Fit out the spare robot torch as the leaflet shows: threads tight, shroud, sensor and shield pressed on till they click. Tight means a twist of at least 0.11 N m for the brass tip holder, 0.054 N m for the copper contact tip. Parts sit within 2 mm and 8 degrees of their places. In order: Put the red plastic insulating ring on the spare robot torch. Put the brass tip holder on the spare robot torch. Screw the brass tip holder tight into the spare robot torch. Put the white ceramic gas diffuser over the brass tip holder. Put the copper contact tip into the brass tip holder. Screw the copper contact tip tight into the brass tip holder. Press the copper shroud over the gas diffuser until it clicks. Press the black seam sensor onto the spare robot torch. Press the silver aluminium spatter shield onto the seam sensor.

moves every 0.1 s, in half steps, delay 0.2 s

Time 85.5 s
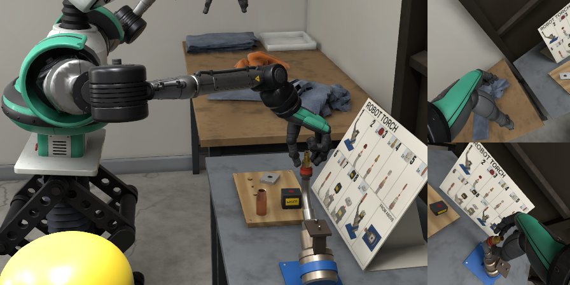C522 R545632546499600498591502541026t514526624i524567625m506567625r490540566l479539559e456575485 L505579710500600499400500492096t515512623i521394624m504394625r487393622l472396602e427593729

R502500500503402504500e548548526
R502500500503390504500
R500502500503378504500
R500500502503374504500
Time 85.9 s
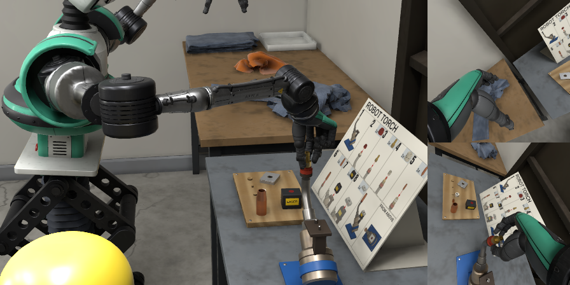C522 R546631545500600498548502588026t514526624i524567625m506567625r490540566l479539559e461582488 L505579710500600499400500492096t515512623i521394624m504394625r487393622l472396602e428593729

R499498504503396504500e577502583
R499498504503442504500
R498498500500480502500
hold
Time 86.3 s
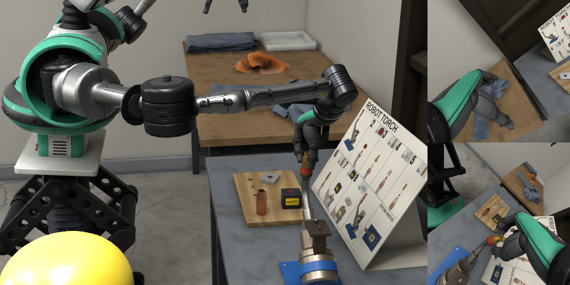C522 R546632546500600499470501595026t514526624i524567625m506567625r490540566l479539559e477585502 L505580710500600499400500492096t515512623i521394624m504394625r487393622l472396602e427593729

hold
Rt501502500i500498500m500498500
Rt501505500i500496500m500496500
Ri500496500m500496500
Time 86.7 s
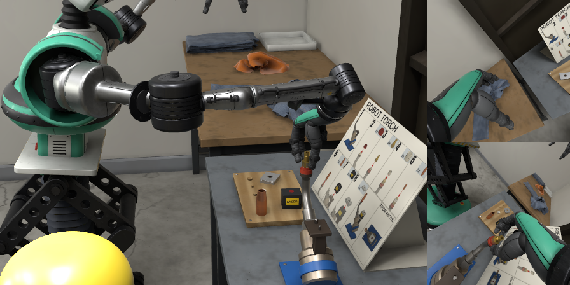C522 R545632545500600499461500592026t514526624i524567625m506567625r490540566l479539559e479585504 L505579710500600499400500492096t515512623i521394624m504394625r487393622l472396602e427593729

Rt500504500i500496500m500496500
Rt500504500i500496500m500496500
Ri500495500m500496500
Rt500499500i500495500m500495500
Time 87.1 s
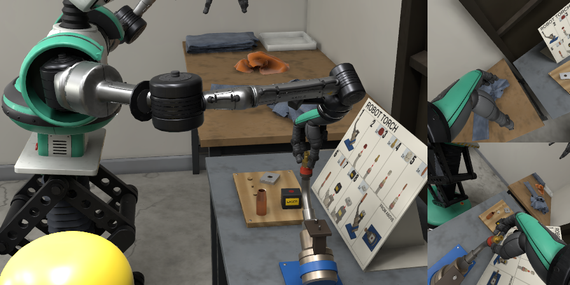C522 R545632546499600499462501592018t515530624i524563625m506563625r490540566l479539559e479585505 L505580710500600499400500492096t515512623i521394624m504394625r487393622l472396602e427593729

Ri500500499m500495500
Rt500505499i500499499m500499499r500500499
Rt501511497i499497499m500499498r500500497l500500498
R500500498500506500500l501500497
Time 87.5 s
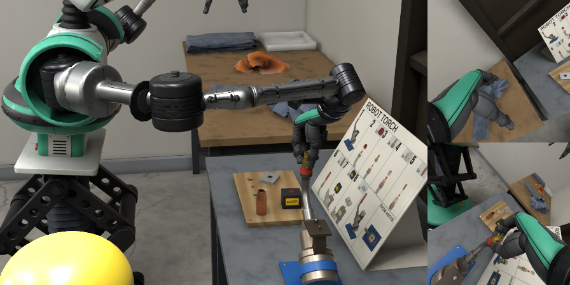C522 R545632546499600499462501592014t515530625i524560626m506559626r490540566l479539559e479585505 L505579710500600499400500492096t515512623i521394624m504394625r487393622l472396602e427593729

R500500500500540498500t501507498r500500497
R500500500500582498500t501507498i499496499m500497499r500500497l501501497
R500498500500608498500r500500497e420494420
R500498500500612498500t501508498i499495498r500500497l500500498
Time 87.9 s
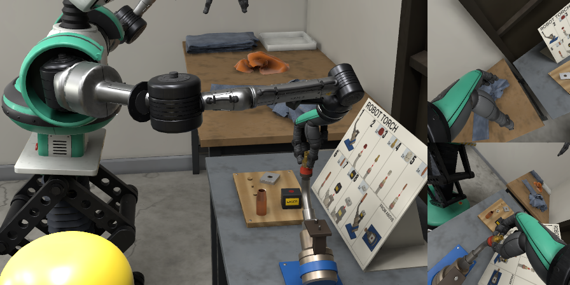C522 R546632546500600499471501596012t515533624i524560625m506559625r490540563l479539557e477585502 L505580710500600499400500492096t515512623i521394624m504394625r487393622l472396602e427593729

R500500500500610498500t501509498m500497499r500500497l500500498
R500500500502606498500t501511497i499494498m500496498l500500498
R500498500502602498500r500501497l500501498e456484472
R500498500500598498500l500501498 Le498496500
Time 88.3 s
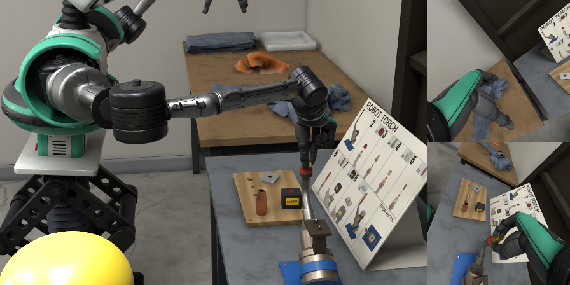C522 R545632545499600498544502590012t515533624i524560625m506559625r490540560l479540554e462584488 L505579710500600499400500492096t515512623i521394624m504394625r487393622l472396602e427593729

R500498502500598498500
R502498502500602498500r499501499l500501499
R502500502500604498500
R502498500500610500500
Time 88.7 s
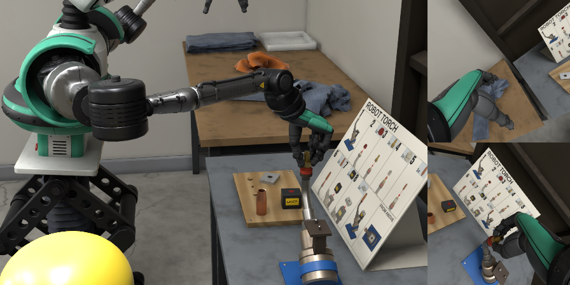C522 R545632545500600499591501541011t514533624i524559625m506559625r491541557l478541552e456581484 L505579710500600499400500492096t515512623i521394624m504394625r487393622l472396602e427593729

R502498500498614500500t503511497r500502499
R502498500498616500500e575478561
R502498500496616501500
R502498500496616501500
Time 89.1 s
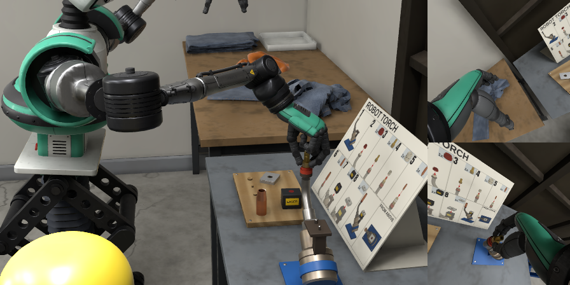C522 R545632546500600501595500469011t514533624i524559625m506559625r490542556l478542551e464578490 L505579710500600499400500492096t515512623i521394624m504394625r487393622l472396602e427593729

R500498500498616500500e571494584
R500500500498616502500e559486585
R500500500498616502500e552466592
R498498500496616503500e543458596 Le498498500
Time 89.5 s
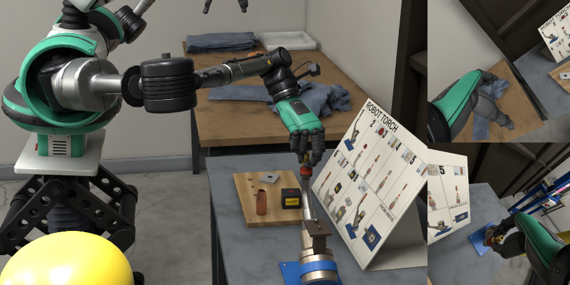C522 R545632546501600501544500410011t514533624i524559625m506559624r490543556l478542551e477576504 L505579710500600499400500492096t515512623i521394624m504394625r487393622l472396602e427593729

R498498498498606502500e532472585
R498498500498568502500t506511497m499496499
hold
Rt509511497m499495498
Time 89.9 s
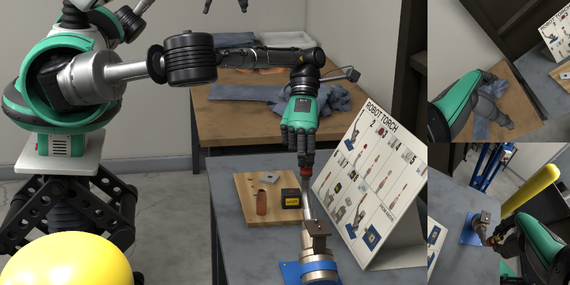C522 R545632546501600499469500405011t511533624i524559625m507560625r490543556l478542551e486570521 L505580711500600499400500492096t515512623i521394624m504394625r487393622l472396602e427593729

R500498498
Rt509511497
Rt504505499i499498499m500499500
R498498498500498502500t498500500i500501500m500501500
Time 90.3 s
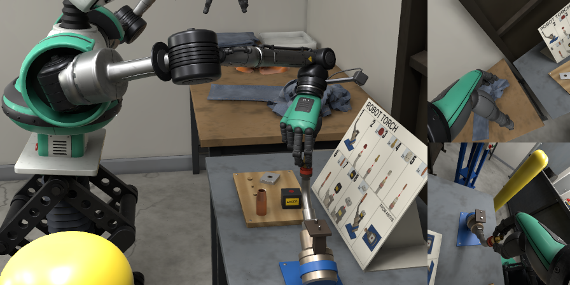C522 R545632546500600499458499409011t512533624i524559625m506559625r490543556l478542551e487570524 L505579710500600499400500492096t515512623i521394624m504394625r487393622l472396602e427593729

R498498498500494500500t496499500
R498498498500494500500t497499500i500502500m500502500
R500498500502468500500t498499499i500502500m500503500e489482486
R500500500502426502500t498498499i500504500m500504500
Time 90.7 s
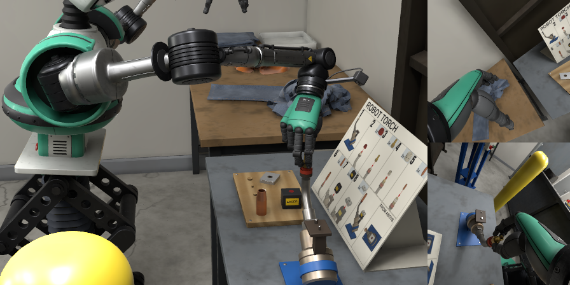C522 R545632545500600499460499409014t513531625i524560625m505560625r490543556l478542551e487570524 L505580710500600499400500492096t515512623i521394624m504394625r487393622l472396602e427593729

R498498500500394502500t501495499i500506500m500505500r500499502l500500502
R498498500500384500500t502496500m501504500r500498506l500499504e454478427
R500498500502384500500t503498500r500498504l501497504
R500500500502384500500t502500501r500497504l501498505
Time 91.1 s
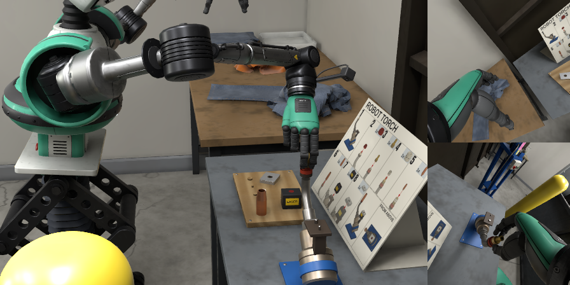C522 R545632545500600500502500400021t511528624i524564625m505564625r490543556l478542551e483566517 L505580710500600499400500492096t515512623i521394624m504394625r487393622l472396602e427593729

R500502500500384500500m500501500r500498504l500500503e433510415
R500500500500384500500l500500503e429532414
R500498500502386502500
R500500498502386502500r500501502
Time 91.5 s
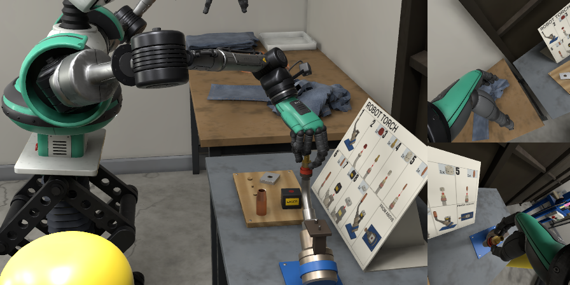C522 R545632546500600499574500433026t514526624i524567625m506567625r490539562l479539557e471565500 L505580710500600499400500492096t515512623i521394624m504394625r487393622l472396602e427593729

R500500498502390500500l501500501
R502500498502398500500
R502500498504406499500
R502500498504408501500
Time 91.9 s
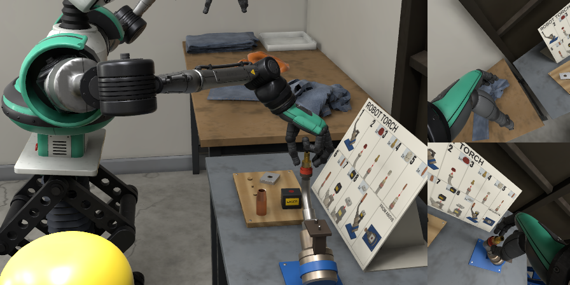C522 R545632546499600498600501506026t514526625i524567625m506567625r490540565l479539559e459574487 L505579710500600499400500492096t515512623i521394624m504394625r487393622l472396602e427593729

R502500498502410502500
R504498499504430501500
R502498502504462501500
hold
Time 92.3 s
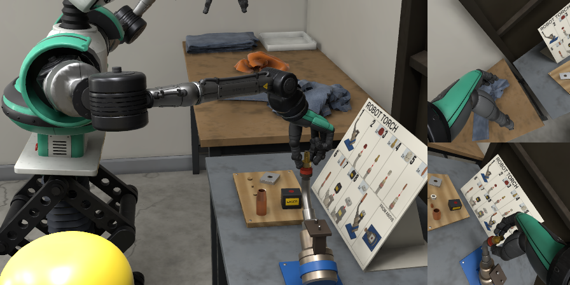C522 R545632546500600498576501565026t514526625i524567625m506567625r490540566l479539559e457578485 L505579710500600499400500492096t515512623i521394624m504394625r487393622l472396602e427593729

hold
hold
R500500498
hold
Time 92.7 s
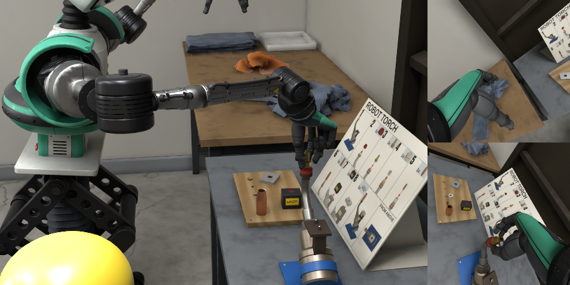C522 R546632546500600500564500577026t514526625i524567625m506567625r490540566l479539559e459579486 L505579710500600499400500492096t515512623i521394624m504394625r487393622l472396602e427593729

R500502498
R500502498
hold
hold
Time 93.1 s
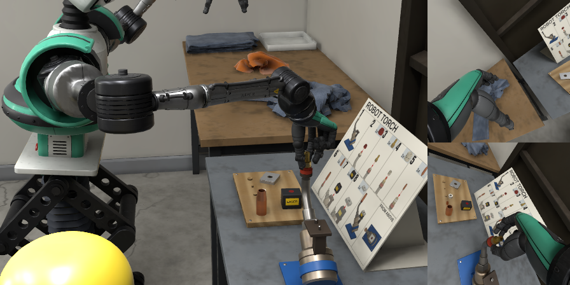C522 R546632546500600500564500577026t514526625i524567625m506567625r490540566l479539559e458579486 L505579710500600499400500492096t515512623i521394624m504394625r487393622l472396602e427593729

hold
Rt501506500i500497501m500496501
hold
Rt500506500i500495500m500495500
Rt500505500i500493500m500494500
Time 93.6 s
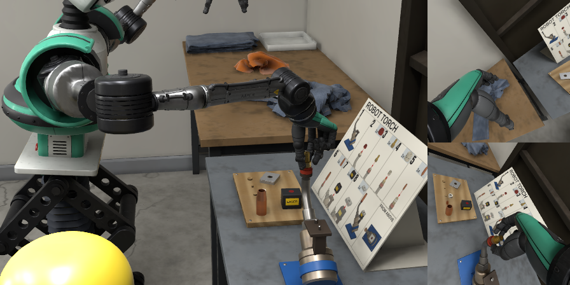C522 R546632545500600500564500577022t515529625i524566626m506565626r490540566l479539559e458579486 L505579710500600499400500492096t515512623i521394624m504394625r487393622l472396602e427593729

Rt500500499i500494500m500494500
Rm500495500
Ri500500499m500494499
Rt501508498i499495498m500498498
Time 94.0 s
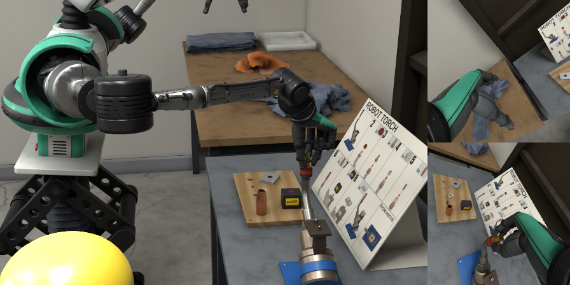C522 R546632545500600500564500577014t515531625i524560626m506559626r490540566l479539559e458579486 L505579710500600499400500492096t515512623i521394624m504394625r487393622l472396602e427593729

Rt502517496i499492497m500495497r500500498l500500498
Rt502519495i498491498m500494497r500500497
R500498498498520500500t501517495l501500497
R500498500498554500500i498490497m499493497r500500497
R500500500498582498500t502515495r500500497l501500498
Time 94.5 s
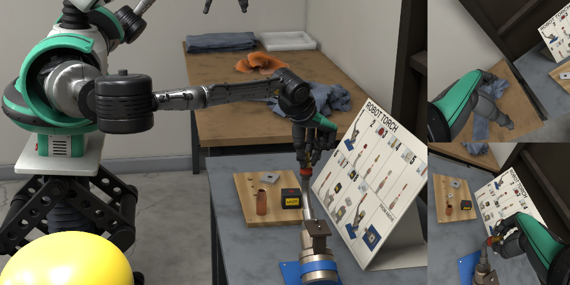C522 R546632545500600500564500577011t515533624i524559626m507558625r490540564l479539558e458579486 L505579710500600499400500492096t515512623i521394624m504394625r487393622l472396602e427593729

R500500500500594498500l500500498
R500500500500596498500t506517495m500492496r500500497l500500498
R500498500500600498500t509519494i497490496m500491496l500500498
R500498502500606498500t508521493i497488496r500501497l500501498
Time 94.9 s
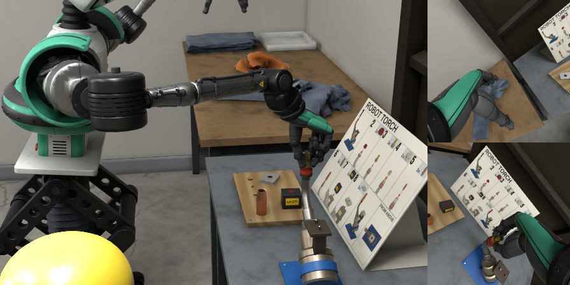C522 R545632545499600499592501539009t510534624i525558626m506558625r490540561l479539555e456577485 L505579710500600499400500492096t515512623i521394624m504394625r487393622l472396602e427593729

R500498502500612500500t510521493m499491496l500501498
R500498502498614500500
R500498500498584500500t515521493m499489495r499501499l500501499
R500498498498542500500
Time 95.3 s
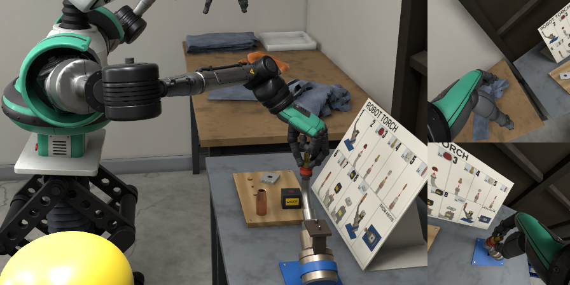C522 R545632545500600501598500478008t508535623i525557626m506557625r491540558l479540553e463574490 L505579710500600499400500492096t515512623i521394624m504394625r487393622l472396602e427593729

hold
Rt517521492i497491496m500488494r500502499l500501499
Ri496488495m500493496
Rt510514496i497492497m500497498r500501500
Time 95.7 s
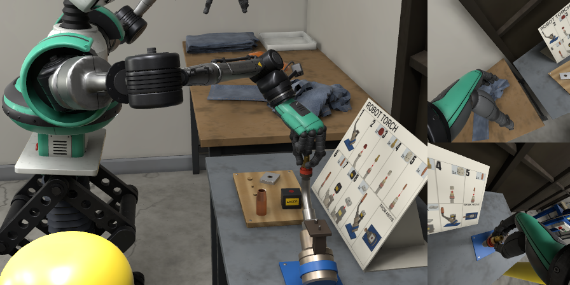C522 R545632545500600500576500436006t509535624i525557626m505555624r490541557l478541552e470573497 L505579710500600499400500492096t515512623i521394624m504394625r487393622l472396602e427593729

R503498504500498500500t502503499i499497499m500499500r500499501l500499501
R503498504500494500500t499499500i501500500m500501500
R502498502500492500500t500499500i500501500m500502500
R500494502t501498500i500502500m500502500
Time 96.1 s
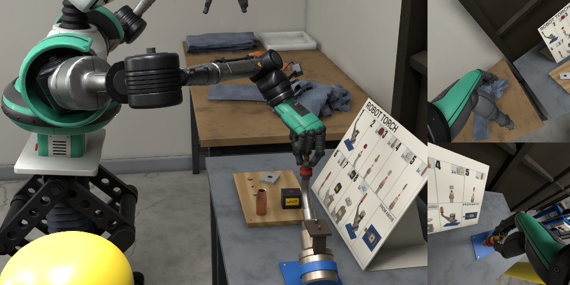C522 R545632545500600500577500436007t510534624i525558626m505555624r490542556l478542551e470573497 L505579710500600499400500492096t515512623i521394624m504394625r487393622l472396602e427593729

R501478504t501498500i500503500m500503500
R501460506500498500500t503494500i500508499m500508500r500499502l501500501
R498442511t504491500i499510499m500514500l500500503
R493440526500494500500t504494501m501511501r500499506l500499503
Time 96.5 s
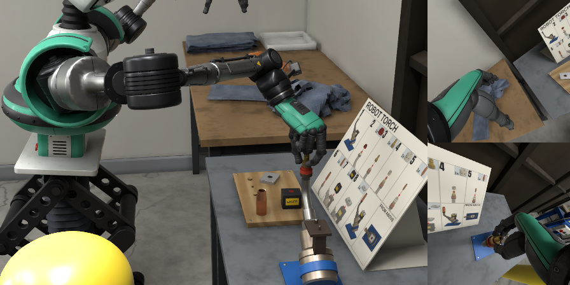C522 R545631545500600500579500438012t509531624i525560626m505557624r490542557l478541552e470572496 L505579710500600499400500492096t515512623i521394624m504394625r487393622l472396602e427593729

R485458562500484500500i499503500m501505501e512474522
R479484595500472502500t502500500r500499503l501498504e522476532
R475510615500456502500r500500502e527486536
R474526621500442500500t501500500r500500502
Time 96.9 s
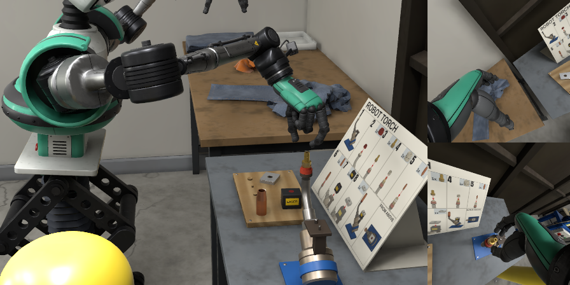C522 R544620551501600500582499443031t513524625i524570625m506570625r490540562l478540555e470569498 L505579710500600499400500492096t515512623i521394624m504394625r487393622l472396602e427593729

R472540619500430500500l501500502
R471550615502424502500r500500502
R474556611502420502500l500500501e522522518
R476564608502416500500e525526524
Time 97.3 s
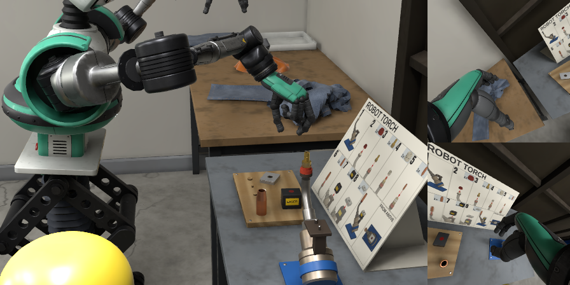C522 R538624575500600499597500476030t515524624i524569625m506569625r490540565l479539559e476568505 L505580711500600499400500492096t515512623i521394624m504394625r487393622l472396602e427593729

R477572604502416500500e525528526
R476582598502420500500e528536531
R478590590502428500500e532544541
R482596579504438499500e531548543
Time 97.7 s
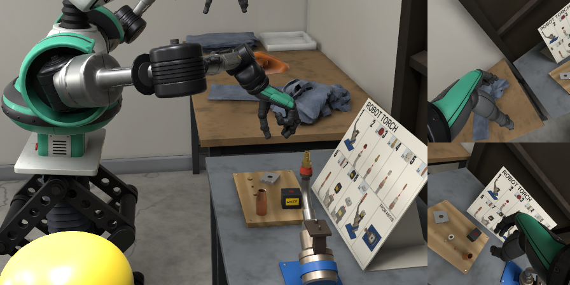C522 R533637596500600498595501532030t515524625i524569625m506569625r490540566l479539560e481572510 L505579710500600499400500492096t515512623i521394624m504394625r487393622l472396602e427593729

R485602562504452501500e526550540
R489598547502466500500
R491594530502482500500
R495584519502492500500
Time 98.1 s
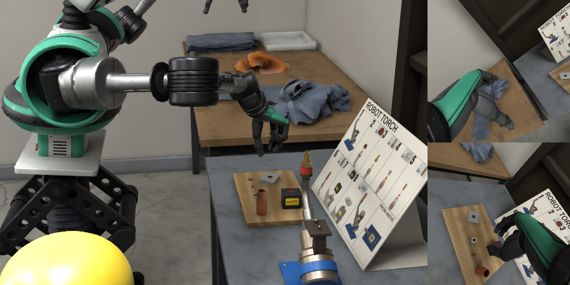C522 R530655613500600499572501569030t515524625i524569625m506569625r490540566l479539560e487581519 L505579710500600499400500492096t515512623i521394624m504394625r487393622l472396602e427593729

R497572507
R498560502
R500544500e501522508
R500530498
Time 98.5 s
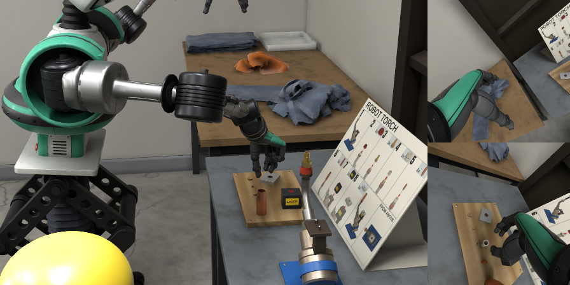C522 R528672618499600499566501575030t515524625i524569625m506569625r490540566l479539560e489591525 L505580710500600499400500492096t515512623i521394624m504394625r487393622l472396602e427593729

R500514498
hold
hold
hold
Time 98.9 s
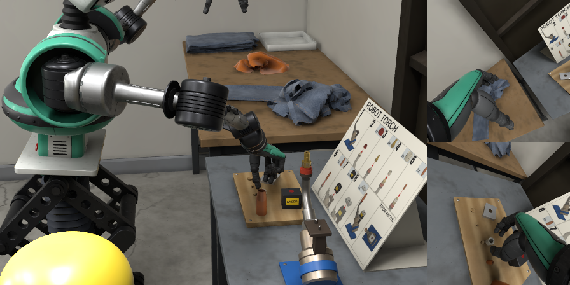C522 R528679617500600499566501575030t515524625i524569625m506569625r490540566l479539560e490594526 L505580710500600499400500492096t515512623i521394624m504394625r487393622l472396602e427593729

hold
hold
R500498502
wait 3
R500510500
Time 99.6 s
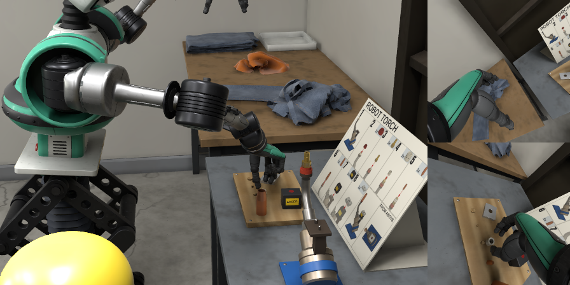C522 R528679618500600500566500575030t515524625i524569625m506569625r490540566l479539560e490594526 L505579710500600499400500492096t515512623i521394624m504394625r487393622l472396602e427593729

R498520500500498498500
R498528500
R498528500
R500524500
R500516500
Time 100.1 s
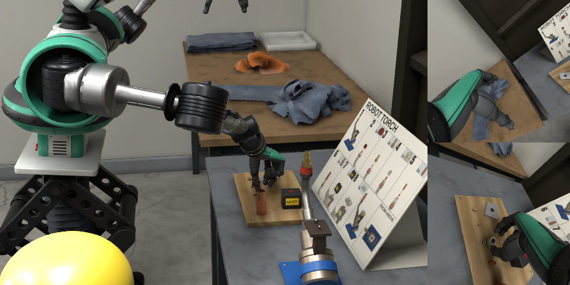C522 R528682618501600499565500576030t515524625i524569625m506569625r490540566l479539560e490597527 L505579710500600499400500492096t515512623i521394624m504394625r487393622l472396602e427593729

hold
R500502500
hold
hold
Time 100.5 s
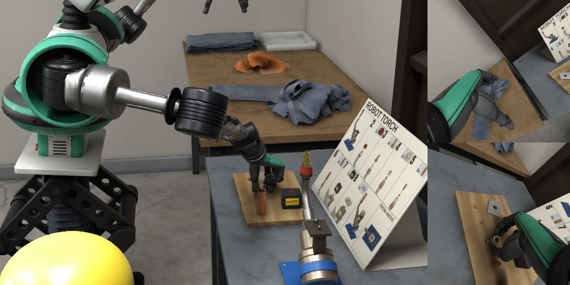C522 R528686618501600499565500576030t515524625i524569625m506569625r490540566l479539560e489599528 L505579710500600499400500492096t515512623i521394624m504394625r487393622l472396602e427593729

hold
Rt500506500i500495500m500495500
hold
Ri500495500m500495500
Rt500505500i500495500m500495500
Rt500504500i500495500m500495500
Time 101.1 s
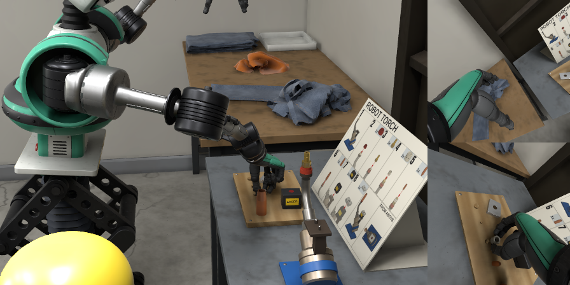C522 R528686618501600499565500576021t515529625i524565625m506565625r490540566l479539560e489599528 L505579710500600499400500492096t515512623i521394624m504394625r487393622l472396602e427593729

Rt500505500i500495500m500495500
Rt500501500i500499500m500495500
Rt501504499i499498499m500499499
Rt501508497i499497498m500498498r500501498l500501498
